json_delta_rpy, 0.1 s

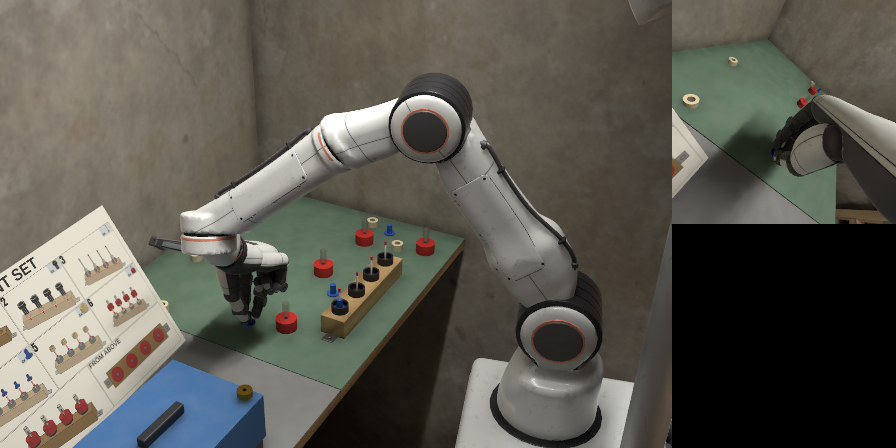R 615 -142 65, 0 -3 -100, -11 -99 3, 1, tips 21 55 176, 34 76 178, 8 77 178, -14 58 87, -30 57 79. Base. Camera 115 1012 959, 24 -84 -49, -96 -27 -1

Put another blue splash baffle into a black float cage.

{"arm": {"position": {"x": -12.0, "y": -9.2, "z": 15.1}, "grip": 0.00}}
